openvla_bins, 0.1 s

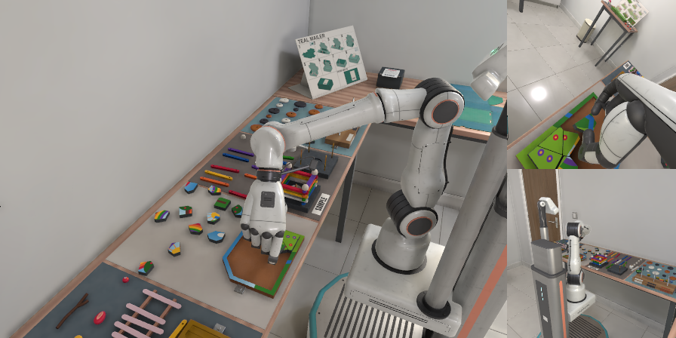R 50 217 988, 0 81 58, -10 58 -81, 20, tips 23 38 155, 25 93 157, 9 64 89, -14 60 79, -31 60 72. Camera 787, -1 -82 -57

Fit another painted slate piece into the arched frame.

132 130 129 128 120 123 8 128 128 128 128 128 128 128 128 128 128 128 128 128 128 128
